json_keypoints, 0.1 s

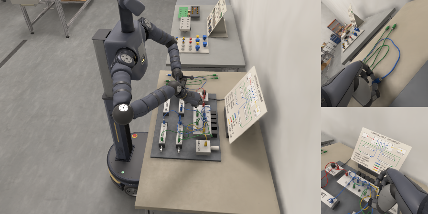R 440 -201 240, -6 34 -94, 98 18 0, 7, tips 18 31 105, 18 62 106, 6 43 72, -10 40 64, -21 39 58. L 343 242 5, 0 1 -100, -19 -98 -1, 2, tips 17 -34 106, 18 -57 108, 6 -45 63, -10 -44 56, -22 -42 51. Base. Camera 508 -1379 1250, -16 73 -66, 98 17 -4
{"right": {"points": [447.3, -242.1, 352.8, 427.2, -203.4, 240.2, 453.4, -198.7, 240.3], "thumb": [17.6, 30.8, 104.7], "index": [18.2, 61.5, 105.8], "middle": [6.4, 43.2, 72.0], "ring": [-9.9, 40.3, 64.1], "little": [-21.2, 39.4, 57.6]}, "left": {"points": [342.9, 241.0, 124.5, 341.2, 231.0, 4.4, 345.5, 252.8, 4.6], "thumb": [17.1, -33.7, 106.5], "index": [18.3, -57.2, 108.3], "middle": [6.1, -44.6, 62.6], "ring": [-10.0, -43.6, 55.7], "little": [-22.1, -41.5, 50.8]}, "base": [0.0, 0.0, 0.000]}

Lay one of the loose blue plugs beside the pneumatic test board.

{"right": {"points": [447.8, -241.8, 352.5, 425.3, -203.5, 239.9, 456.0, -198.0, 240.0], "thumb": [17.1, 28.0, 106.4], "index": [16.7, 65.2, 107.8], "middle": [6.4, 43.2, 74.3], "ring": [-9.9, 40.3, 66.3], "little": [-21.1, 39.1, 59.9]}, "left": {"points": [343.1, 241.4, 122.3, 340.8, 229.9, 2.3, 345.7, 254.7, 2.4], "thumb": [17.1, -30.7, 106.5], "index": [17.3, -59.2, 108.3], "middle": [6.1, -44.7, 62.5], "ring": [-10.0, -43.8, 55.4], "little": [-21.8, -41.5, 50.8]}}
